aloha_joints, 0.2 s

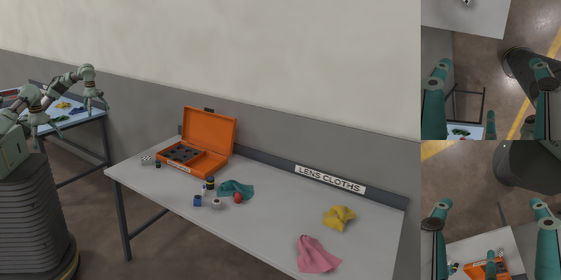R joints 131 29 -82 98 -104 142 113, 362 -123 352, 0 0 -100, 0 100 0, 142, tips 0 -82 147, 71 41 147, -71 41 147. L joints 141 29 -118 65 -104 140 -112, 493 253 375, 0 0 -100, 0 -100 0, 142, tips 0 82 147, 71 -41 147, -71 -41 147. Torso joints 247. Base. Camera 1138 -1428 966, 4 90 -43, 100 -4 1
[2.467, 0.499, -2.055, 1.131, -1.823, 2.448, -1.958, 1.00, 0.000, 0.082, 0.147, 0.071, -0.041, 0.147, -0.071, -0.041, 0.147, 2.294, 0.511, -1.432, 1.704, -1.810, 2.483, 1.977, 1.00, 0.000, -0.082, 0.147, 0.071, 0.041, 0.147, -0.071, 0.041, 0.147, 0.247, 0.000, 0.000, 0.000]

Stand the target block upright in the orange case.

[2.466, 0.498, -2.056, 1.129, -1.823, 2.449, -1.960, 1.00, 0.000, 0.082, 0.147, 0.071, -0.041, 0.147, -0.071, -0.041, 0.147, 2.293, 0.511, -1.433, 1.703, -1.810, 2.483, 1.976, 1.00, 0.000, -0.082, 0.147, 0.071, 0.041, 0.147, -0.071, 0.041, 0.147, 0.247, 0.019, -0.041, 0.102]
